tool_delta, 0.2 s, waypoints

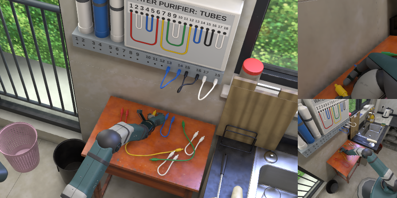R 100 1631 1219, -19 59 79, 98 5 19, 15, tips 15 25 124, 15 68 126, 6 43 74. Base. Camera 1649, 3 78 63, 100 -4 0

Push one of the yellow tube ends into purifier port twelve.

R496501508500500500499t500500500i500500500m500500499 B500500500
